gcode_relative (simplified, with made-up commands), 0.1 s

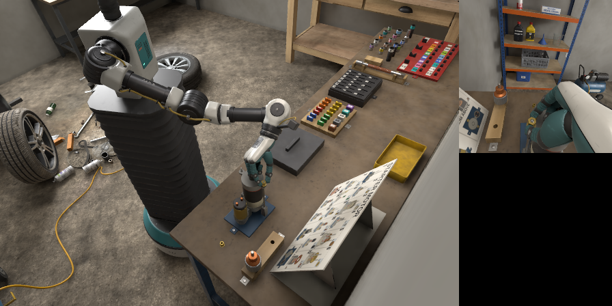R 586 -353 203, 25 -44 -86, -74 -66 12, 4, tips 15 33 125, 16 60 126, 7 43 74, -10 40 66, -22 39 60. Base. Camera 705 -924 970, -24 64 -73, 96 26 -10

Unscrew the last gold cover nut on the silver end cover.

G91 G1 X0.0 Y0.0 Z0.0 A0.2 B0.2 C0.7 S0.0
M100 (index) -0.1 -1.7 -0.2
